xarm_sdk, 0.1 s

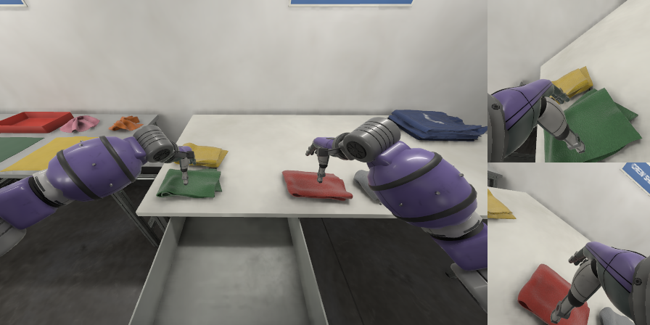R 587 -232 938, 14 0 -99, 99 1 14, 96, tips 15 -12 123, 21 102 125, 4 106 125, -13 107 122. L 619 202 878, 3 0 -100, -100 0 -3, 88, tips 15 3 126, 21 -98 126, 4 -103 126, -13 -100 121. Base. Head 0 40. Camera 181 0 1289, 76 0 -65, 0 -100 0
right.set_servo_cartesian([586.8, -232.4, 937.9, 171.8, 0.0, 90.6])
right.set_gripper_position(850)
right.move_thumb(14.6, -11.9, 122.9)
right.move_index(20.9, 102.0, 125.4)
right.move_middle(4.1, 106.1, 125.2)
right.move_ring(-13.0, 106.8, 121.8)
left.set_servo_cartesian([619.0, 201.5, 878.0, -178.5, -0.2, -90.1])
left.set_gripper_position(781)
left.move_thumb(15.1, 2.9, 125.5)
left.move_index(20.9, -98.1, 126.2)
left.move_middle(4.3, -102.6, 125.7)
left.move_ring(-12.6, -99.6, 121.5)
base.move(0.0, 0.0, 0.0)
head.move(0.1, 40.2)

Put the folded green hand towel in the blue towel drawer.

right.set_servo_cartesian([586.8, -232.3, 937.9, 171.8, -0.1, 90.6])
right.move_thumb(14.8, -12.5, 122.3)
right.move_index(21.0, 105.7, 123.8)
right.move_middle(4.2, 106.3, 125.2)
right.move_ring(-13.0, 106.7, 121.8)
left.set_servo_cartesian([622.9, 200.5, 862.0, -179.0, -0.2, -90.0])
left.set_gripper_position(782)
left.move_thumb(15.0, 4.6, 124.6)
left.move_index(21.4, -98.0, 125.8)
left.move_middle(4.3, -99.3, 125.7)
left.move_ring(-12.7, -98.8, 121.5)
